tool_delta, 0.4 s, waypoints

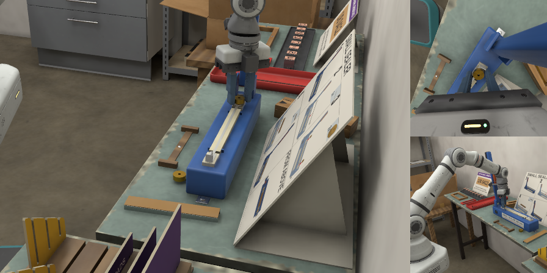R 96 508 1136, -1 100 0, 92 1 40, 31. Base. Camera 592, 2 47 88, 100 -4 0

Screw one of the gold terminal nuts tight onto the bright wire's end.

R500500500500501503469 B500500500
